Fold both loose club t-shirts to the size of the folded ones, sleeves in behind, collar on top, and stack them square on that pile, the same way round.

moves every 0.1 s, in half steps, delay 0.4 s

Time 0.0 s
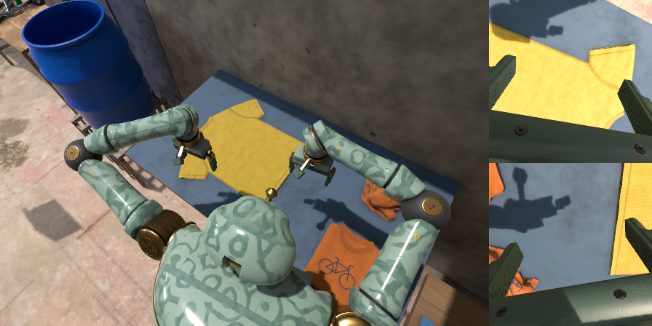C558 R538700360500600501411500546110e589647308 L447691371500600499411501546110e378646353

hold
R502496496500506500500
R506490492499514502500
R509484487499520502500 L499498497
R511482483499524502500
R512480484499528502500
R512480484499530502500 L500500500
R513478482499530502500
R514478480499532502500
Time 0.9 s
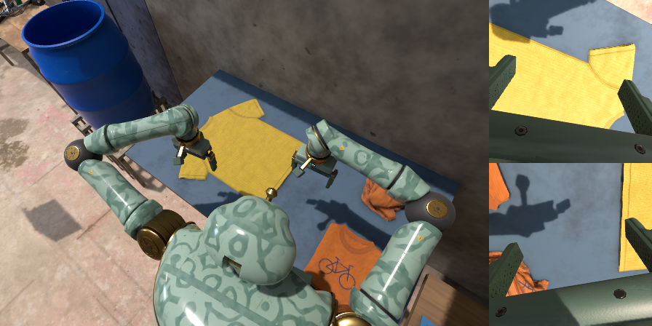C558 R540698358499600500417499556110e590647306 L447691371500600499411501546110e378646353

R515476478498534504500
R514476480498534504500
R514476480499536502500
R515476478497536501500
R517474479496536503500
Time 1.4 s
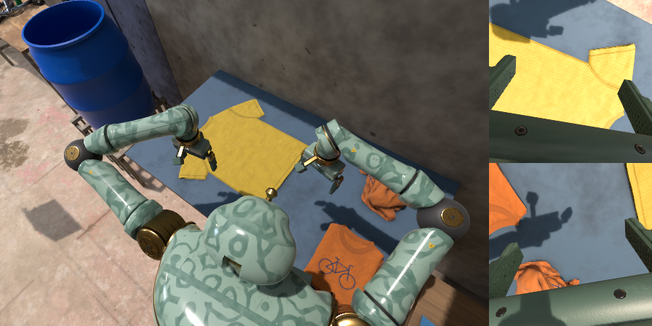C558 R543693353497600500437498577110e595645302 L447691371501600499411501546110e378646353

R517474479498536504500
R515476478499536502500
R514476480499534502500
R514476480498534504500
R516476481498534504500
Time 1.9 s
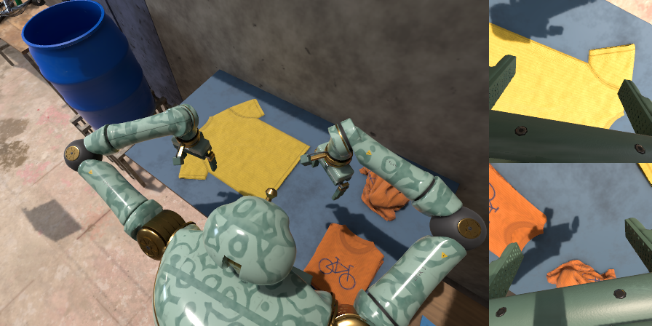C558 R548686348494600500466498594110e599644296 L447691371501600499411501546110e378646353

R516478481497532501500
R513478482497532501500
R511480483499530502500
R512480484499528502500e511506487
R512482486499524502500e508502488
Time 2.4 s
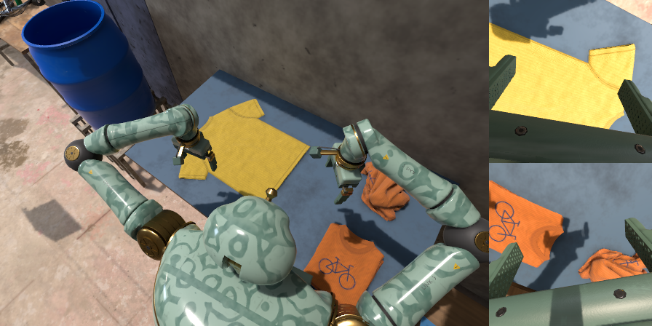C558 R552680343491600502498498600110e603643290 L447691371500600499411501546110e378646353

R511484487499522502500
R504488491499516502500
hold
R501500498
hold
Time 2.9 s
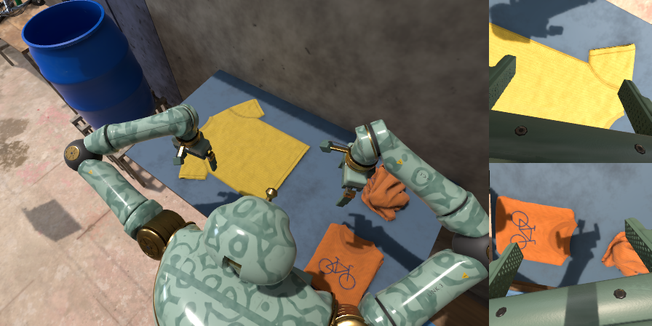C558 R555674339490599503525500597110e606642286 L447691371500600499411501546110e378646353

hold
hold
hold
R498498499
hold
R499498497
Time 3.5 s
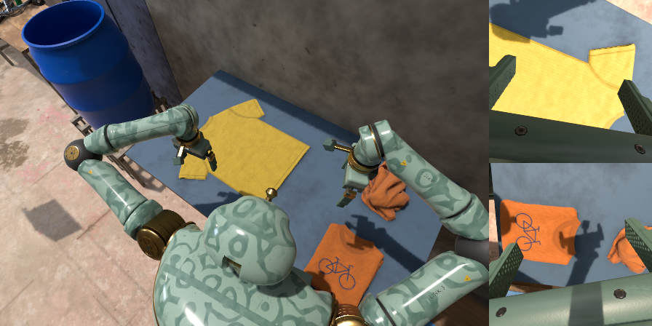C558 R556674338490599503529500596110e607642284 L447691371500600499411501546110e378646353

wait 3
B499503499
B498509498
B496515496
B494521494
B493527493
B492532492
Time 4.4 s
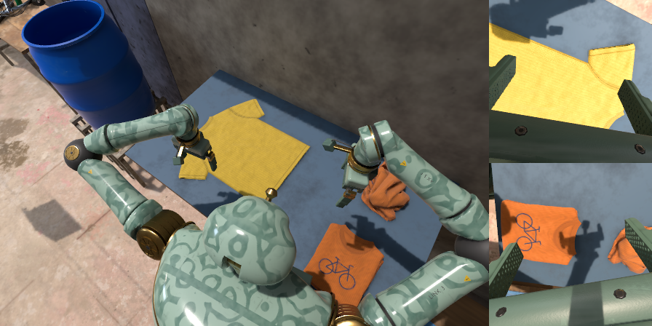C558 R555674337489599503530500596110e606642284 L447691371500600499411501546110e377646353

B491536490
B490540489
B489543489
B488547488
B488548487
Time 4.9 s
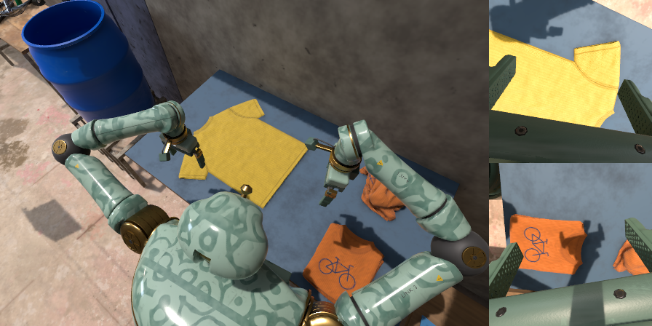C558 R543674339489599503532500595110e594642284 L435691375500600499412501548110e367646358

B487550487
B487551487
B487551486
B487550486
B488548487
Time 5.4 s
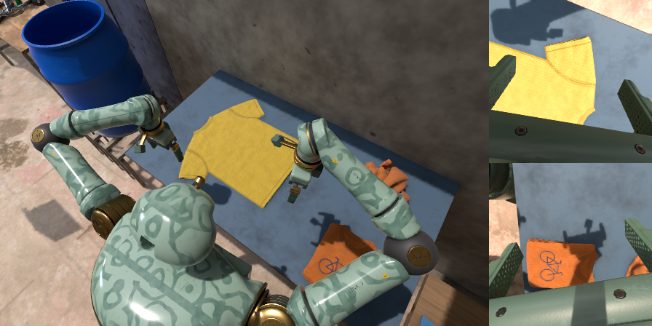C558 R522673342490599504536500593110e572642285 L416691383500600499415501552110e348646368

B489546488
B489543489
B489540490
B491536491
B492531492
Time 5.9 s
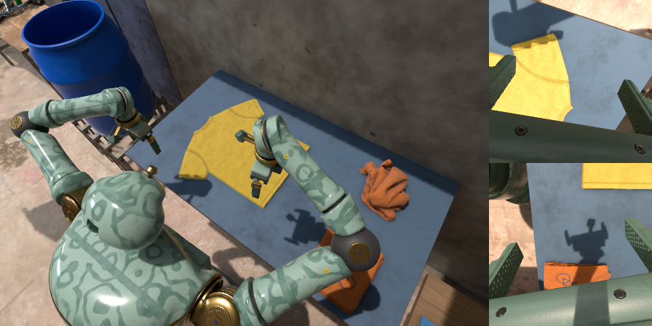C558 R499673346490599504541500591110e546642287 L395691392500600499417501556110e326646381

B493526493
B495520495
B496515496
B498509498
hold
